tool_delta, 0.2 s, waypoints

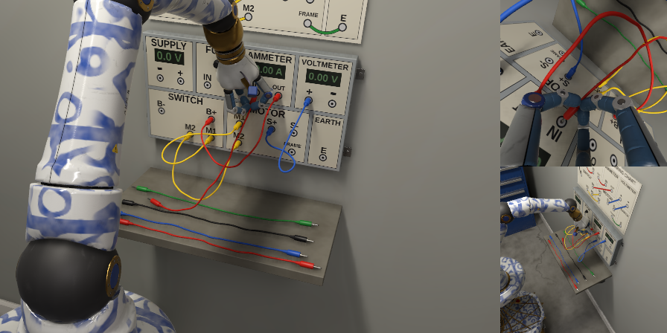R 16 388 1002, 27 90 35, -96 22 19, 2, tips 0 -13 133, 1 2 132, -11 6 132. Base. Camera 1456, 2 47 88, 100 -5 0

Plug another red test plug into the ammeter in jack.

R499500499500500500498t500504498i496497497m503499498 B500500500
